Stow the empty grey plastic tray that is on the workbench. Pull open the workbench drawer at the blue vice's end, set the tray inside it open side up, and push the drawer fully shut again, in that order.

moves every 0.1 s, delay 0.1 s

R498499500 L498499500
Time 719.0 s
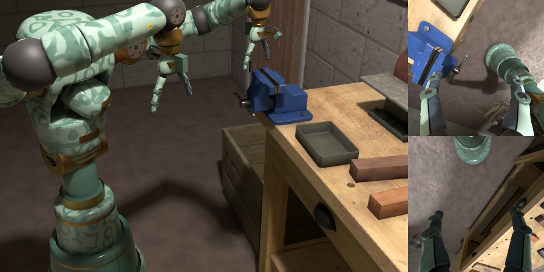C531 R482602456500600500566500575083t500451596i500549597e428570425 L531616541500600500435500424083t500550596i500451597e494600584

R498502500e505511499 L498502500
R499510500e510530496 L498509500e500508500
R499518500e513544495 L499517500e500515500
R499523499e513547496 L499523500e500519500
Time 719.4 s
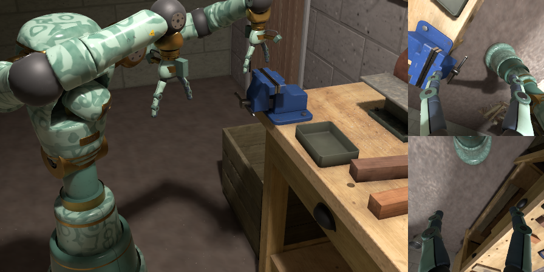C531 R482606456500600500566500575083t500450596i500549597e430576424 L531619541500600500435499424083t500550596i500451597e494602584

R498521500e510540498 L498521500e500518500
R498518501e509534500 L498518500e500516500
R498516500e508531501 L498515500e501514500
R498512500e507526501 L498512500e502513500
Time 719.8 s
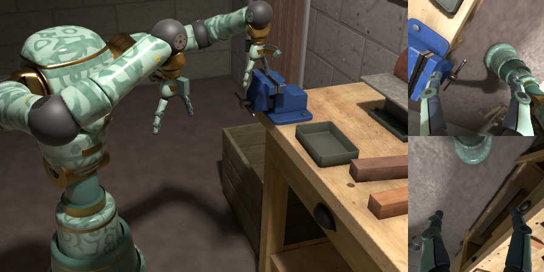C531 R482615456499600500566500575083t500450596i500549597e434594422 L532628541500600499435499424083t500550596i500451597e494611584

Re505515502 Le502509498
hold
R497499500
hold
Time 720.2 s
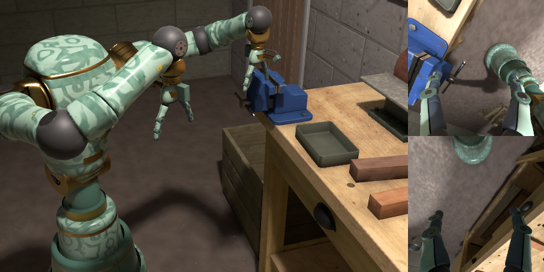C531 R482617456500600500566500575083t500450596i500549597e436601423 L532630541500600499435499424083t500550596i500451597e494615584

L498500500
R499500500
hold
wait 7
L497508498499501496500t500497500i500505500
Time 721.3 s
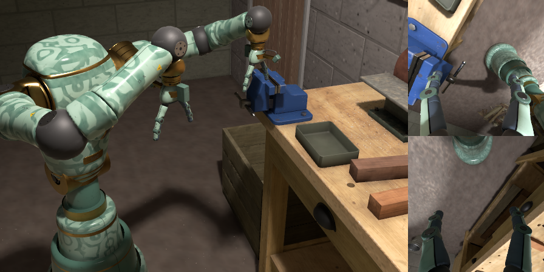C531 R482617456499600500566500575083t500450596i500549597e436601423 L531631541500600500435499424083t500550596i500451597e494615584

L496518495498502491500t500489497i500512496
L495527494497502487500t500488495i500512495e488521509
L494533492496503485500t500489493i500512491
L495536491496503483500t500491491i500511490
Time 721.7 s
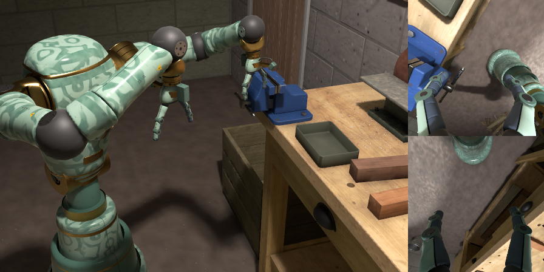C531 R482617456499600500566500575083t500450596i500549597e436601423 L531638539511599497433505426067t500540595i500462595e491621586

L496536489496503482500t500490495i500506499
L496535488496503482500t500489497i500513499
L498533487496504483500t500500498i500503497
L500532485496504483500t500502498i500500496
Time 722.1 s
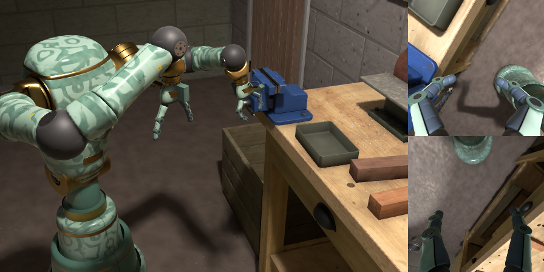C531 R482617456499600500566500575083t500450596i500549597e436601423 L530654535536593490433518428044t500527587i500473589e482633590

L501531484496503482500t500501498i500497497
L502528483497504483500t500498499
L504525483500505483500t500498499
L505522483504505484500e512500493
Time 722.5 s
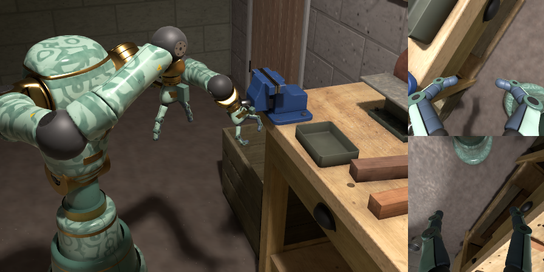C531 R482617456499600500566500575083t500450596i500549597e436601423 L531667528558580482435531430043t500528585i500474585e477639591

L505519483507506485500e519496490
L506518484509507485500
L507517483509507485500
L508516482509506486500
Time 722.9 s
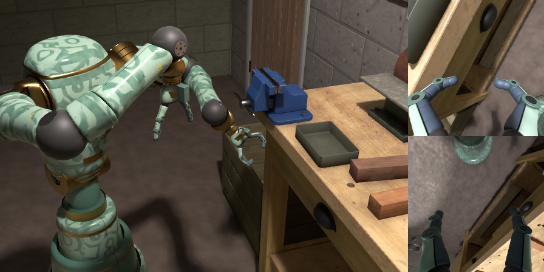C531 R482617456499600500566500575083t500450596i500549597e436601423 L534677520573566482439551440042t500527584i500474585e483639587

L508516481510506486500
L508515479510507485500
L509514478509507485500e500526477
L511513478509506486500
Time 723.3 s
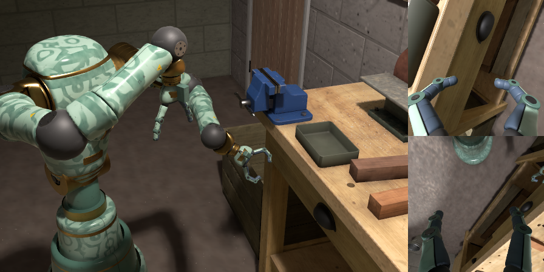C531 R482617456500600500566500575083t500450596i500549597e436601423 L539684510586549483449574456042t500527584i500474585e483654576

L512512478509506486500
L512512477509507485500
L512512477509507485500
L512512477509506486500
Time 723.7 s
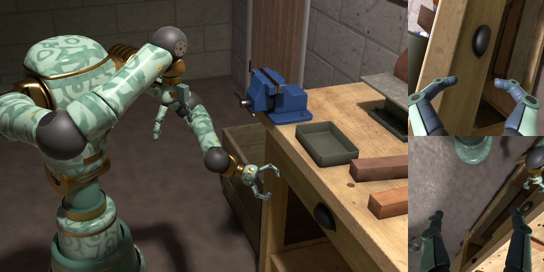C531 R482617456499600500566500575083t500450596i500549597e436601423 L544689501592534480461587469042t500527584i500474585e483661568

L512512477509506486500
L512511477510507486500
L512511478509507486500
L512511479509506486500e507505470
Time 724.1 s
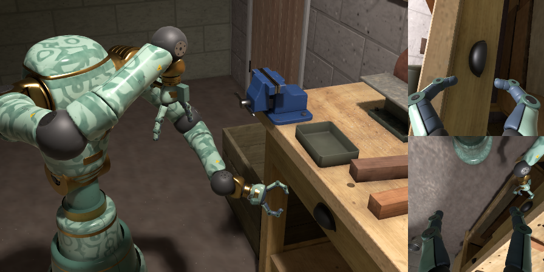C531 R482617456499600500566500575083t500450596i500549597e436601423 L550695491595517475479597485042t500527584i500474585e483667556

L511511480508506487500
L509508484506505490500
L505505489505503493500
L502501494
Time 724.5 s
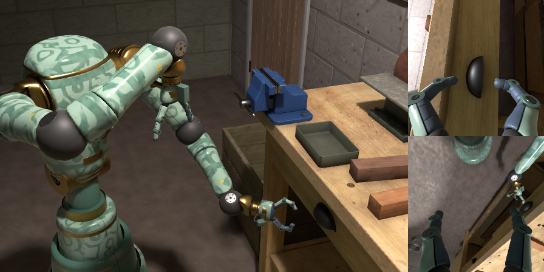C531 R482617456499600500566500575083t500450596i500549597e436601423 L555699482595502467497600498042t500527584i500474585e485669545

L500499499
L499499501500500499500
hold
hold
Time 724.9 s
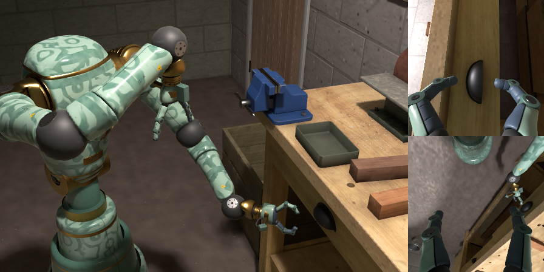C531 R482617456500600500566500575083t500450596i500549597e436601423 L556700480594500466500600500042t500527584i500474585e486669542

hold
hold
L498498500
L497497500
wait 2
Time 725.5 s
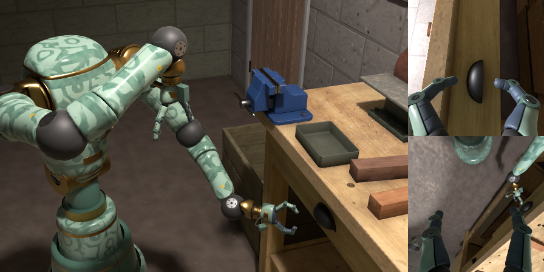C531 R482617456499600500566500575083t500450596i500549597e436601423 L555700480594500466500600500042t500527584i500474585e485669542

hold
L508498503
L517497507
L524497509
L527497509
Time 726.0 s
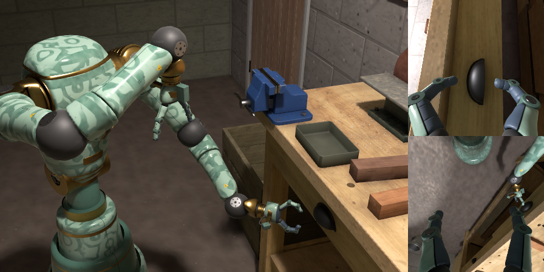C531 R482617456500600500566500575083t500450596i500549597e436601423 L559699482594500466500600500042t500527584i500474585e487668542

L523498508
L517499506
L513499504
L510498503t500494500i500506499
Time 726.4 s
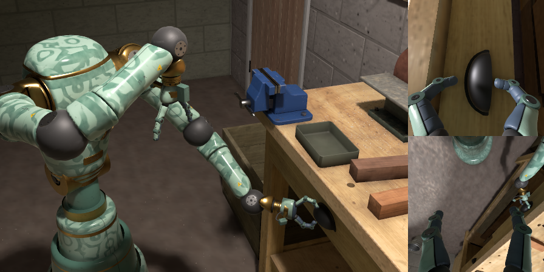C531 R482617456499600500566500575083t500450596i500549597e436601423 L570699485594500466501600500042t500527584i500474585e491665538

L505497502i500503499
L500496501t500492498i500512495
L498496500t500493500i500505500
L498496500t500500501i500504501
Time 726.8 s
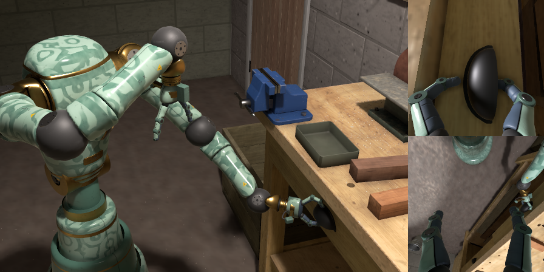C531 R482617456499600500566500575083t500450596i500549597e436601423 L573699486594500466501600500031t500521584i500479584e493664536

L499495500t500501501i500502502
Lt500500501
L498497500t500497500
Lt500495498i500508497
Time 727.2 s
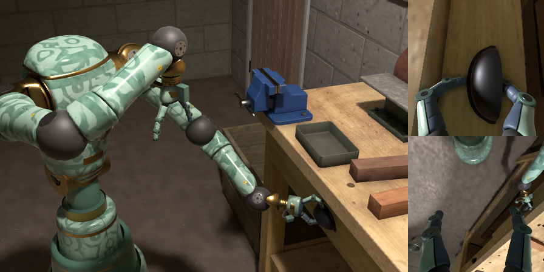C531 R482617456499600500566500575083t500450596i500549597e436601423 L573698486594500466500600500025t500519585i500484584e493664537

Lt500490494i500516491
Lt500498499i500504499
L497498500t500502502i500494503
L489498498500499500500i500491505
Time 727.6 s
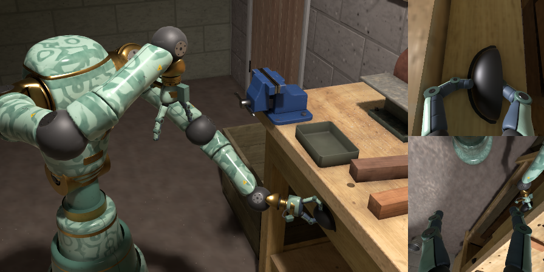C531 R482617456499600500566500575083t500450596i500549597e436601423 L573697486594500466501600500010t500513582i500492581e493664537

L480498495500498500500t500503502i500493503
L469498491500497500500i500497501
L458499488500496501500t500498498
L453500486500495501500t500497496i500500499
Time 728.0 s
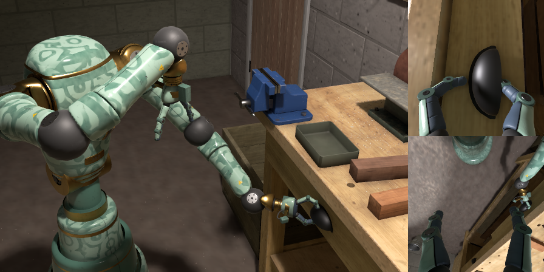C531 R482617456499600500566501575083t500450596i500549597e436601423 L568697485595499470501600500025t500519588i500484585e490666540

L451500485499495501500t500496496
L451500485499495502500t500496496
L451500486500495502500t500496496e481512497
L451499486500495501500
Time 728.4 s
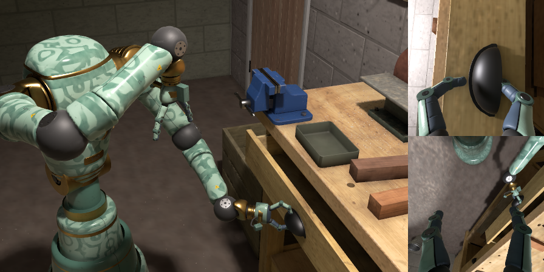C531 R482617456499600500566500575083t500450596i500549597e436601422 L550697480597499477501600500023t500518586i500484585e481672542

L451499486499495501500t500497496
L451499486499494501500t500497496
L452499486499494501500t500496496
L456499487500496501500
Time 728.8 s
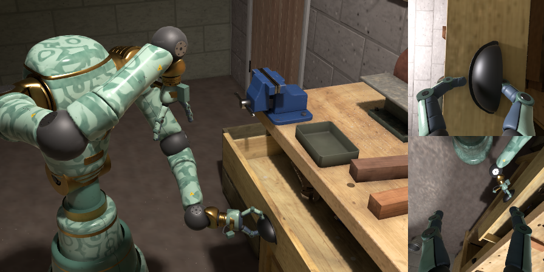C531 R482617456499600500566500575083t500450596i500549597e436601423 L531697475599499485501600500022t500517585i500484584e472677539

L462499489500497501500
L470499492499497501500
L477499493499498501500
L485499496
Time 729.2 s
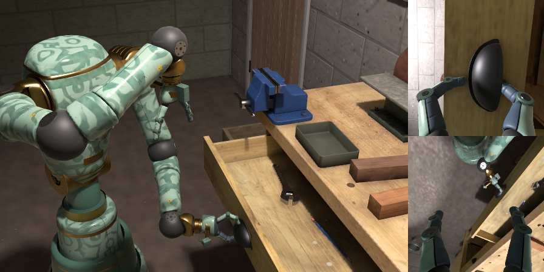C531 R482617456499600500566500575083t500450596i500549597e436601423 L517697471600499491501600500021t500516584i500484584e465680535

hold
hold
Lt500500501i500500501
Lt500503505i500497505
Lt500513511i500486511
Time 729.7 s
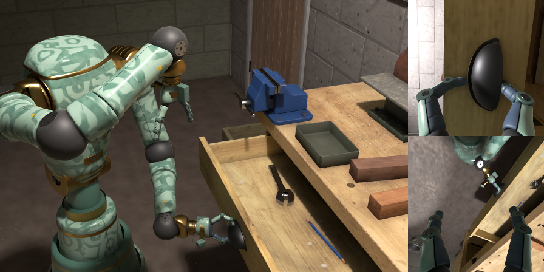C531 R482617456499600500566500575083t500450596i500549597e436601423 L515697470600499492501600500022t500517585i500484585e463680534

Lt500525511i500475512
Lt500526507i500472507
L499499499500499500500
L500499500t500510499i500490499
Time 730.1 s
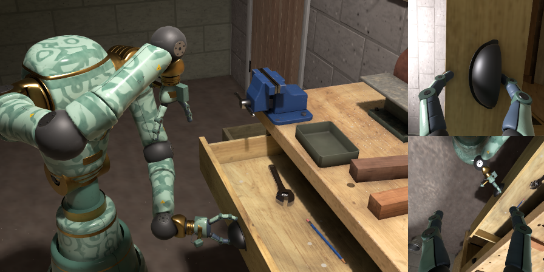C531 R481617456500600500566500575083t500450596i500549597e436601423 L514697470600500491500600500067t500539597i500461598e463680534

Lt500505499
hold
L498499500501501500500i500499500
L493499499504502500500
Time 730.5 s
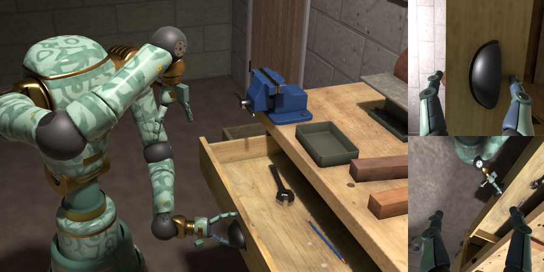C531 R482617456500600500566500575083t500450596i500549597e436601423 L514697470600500492500600500083t500549596i500451597e463680534

L487498497507504501500
L483496495510506501500
L481494494514508501500t500496500i500506500
L483490493515509501500t500487500i500512500
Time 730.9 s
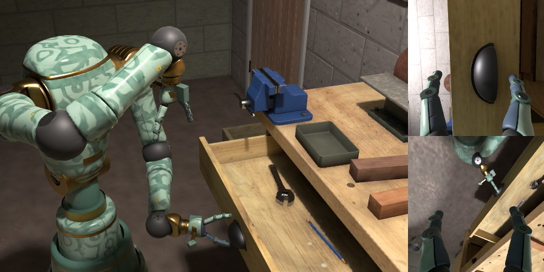C531 R482617456500600500566500575083t500450596i500549597e436601423 L509697469599502487500600510083t500550596i500451597e461680536

L487485493515509501500i500512500e506499507
L491481493516509501500t500490500i500511500
L495478492516509501500t500493500i500511500
L499475492516509501500t500495500i500511500
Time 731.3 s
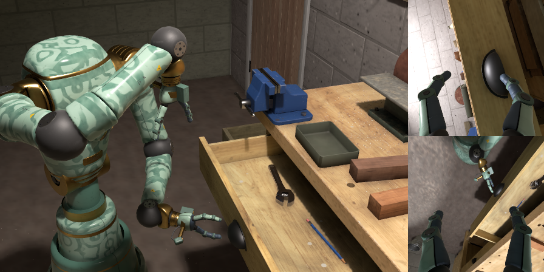C531 R482617456500600500566500575083t500450596i500549597e436602423 L504691465596508474501594533063t500537596i500463597e463680539

L501472492516509501500t500495500i500511500
L502471492515508501500t500495500i500511500
L503472493515508501500t500494500i500510500
L504474495516509501500t500492500i500505500
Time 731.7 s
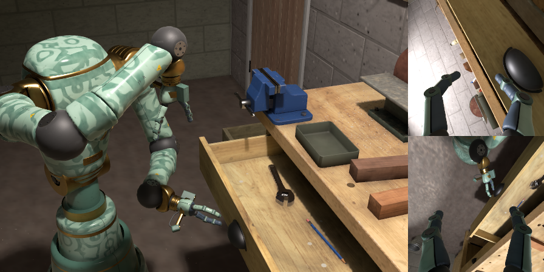C531 R482617456500600500566500575083t500450596i500549597e436601423 L504680461592517465505584554043t500530597i500476597e467679539

L504475496516509501500t500492500i500504500
L505477498516509501500t500497500i500503499e522491495
L507478501516509501500t500492498i500515495
L509480503516509501500t500495500i500501500
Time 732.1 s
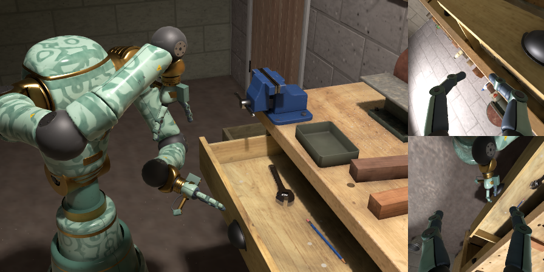C531 R482617456500600500566500575083t500450596i500549597e436601423 L506669459586528458512569571029t500522597i500482597e475676538

L509482505516509501500t500491498i500511497
L510484508516509501500t500499501i500494502
L512486510515508501500
L513488513515508501500
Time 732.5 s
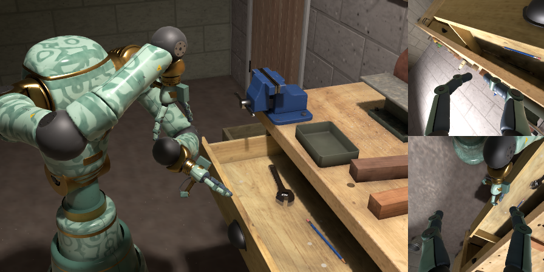C531 R482617456500600500566500575083t500450596i500549597e436601423 L510662461580540454522551583013t500515595i500491595e484671538

L514490515516509502500t500501500
L516492517516509502500
L517493519515509501500
L517494521515509501500
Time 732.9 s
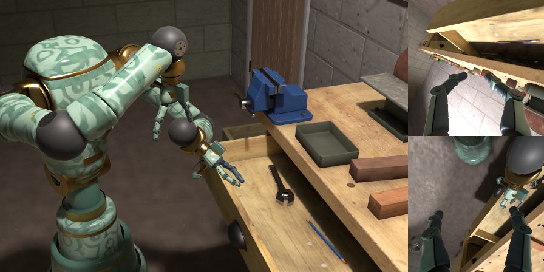C531 R482617456500600500566500575083t500450596i500549597e436601423 L518658468572553455534528589022t500517596i500484597e494661545

L518495521516509501500
L518495521516509501500
L518495521515508502500
L518495521516508502500
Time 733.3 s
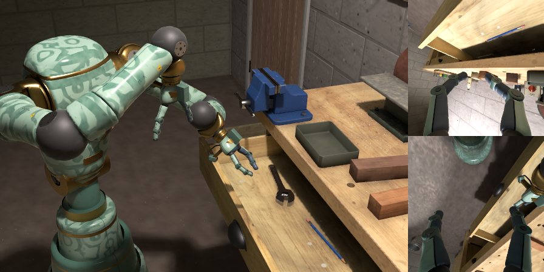C531 R482617456500600500566500575083t500450596i500549597e436601423 L525656476566563459545510589022t500517596i500484597e499654552

L518495521516509501500
L517495521515509501500
L517495521515509501500
L518496521516509501500
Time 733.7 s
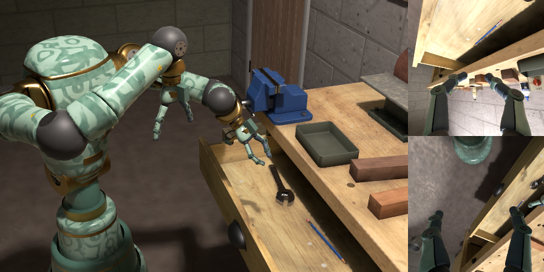C531 R482617456499600500566500575083t500450596i500549597e436601423 L534654486560573467557491582022t500517596i500484597e502645559

L518496521516508501500
L517495521516508501500
L518495521516509501500
L518495521515509501500
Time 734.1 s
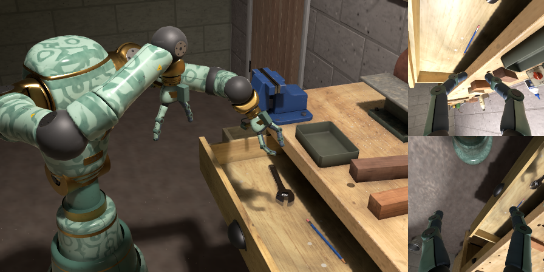C531 R482617456499600500566500575083t500450596i500549597e436601423 L542653495555581478567474569022t500517596i500484597e504638563

L517495521515509502500
L517495521516509502500
L518495520516509501500
L517495520516509501500
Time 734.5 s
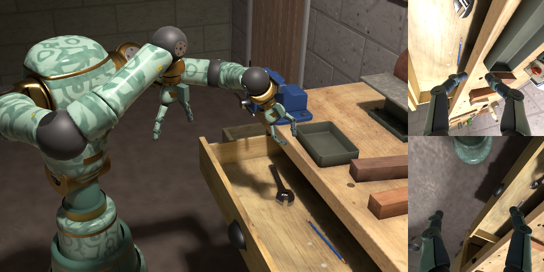C531 R482617456499600500566500575083t500450596i500549597e436601423 L550651504550586490576461552022t500517596i500484597e505633564

L517495520516509501500
L516496520515508501500
L515496519514508501500
L512496515511506500500
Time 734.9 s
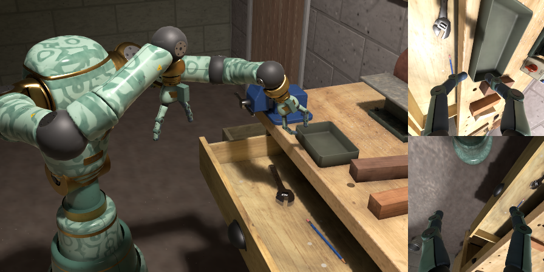C531 R482617456499600500566500575083t500450596i500549597e436601423 L559650513549587504583453531022t500517596i500484597e506630564

L508497510507504500500
L502498505504502500500
hold
hold
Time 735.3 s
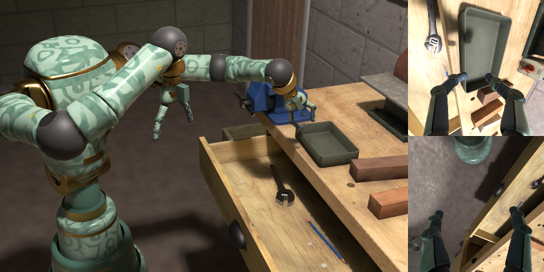C531 R482617456499600500566500575083t500450596i500549597e436601423 L563649518549587511585450519022t500517596i500484597e507629563

hold
L500508502500501500500
L500518503500502500500
L500524504500502500500
